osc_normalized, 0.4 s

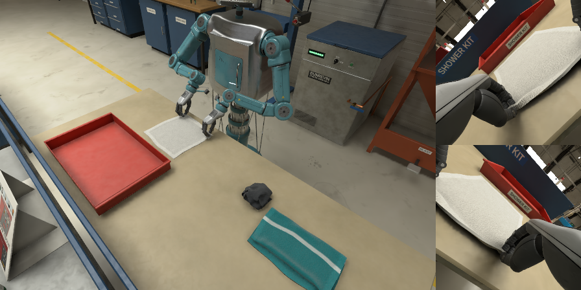R 378 -105 837, 9 -1 -100, 99 -7 9, 2, tips 16 41 121, 20 57 124, 4 58 123. L 395 120 837, 9 -1 -100, -99 7 -9, 3, tips 17 -41 122, 21 -58 124, 5 -59 124. Base. Camera 1095 870 1675, -53 -52 -67, -70 71 1

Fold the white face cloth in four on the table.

[-0.288, 0.018, 0.087, 0.000, 0.000, 0.000, 1.00, 0.004, 0.015, 0.000, 0.001, -0.010, 0.001, 0.000, -0.008, 0.001, -0.283, 0.022, 0.083, 0.000, 0.000, 0.000, 1.00, 0.000, -0.008, -0.001, -0.002, 0.007, -0.002, 0.000, 0.014, -0.002, 0.000, 0.000, 0.000]
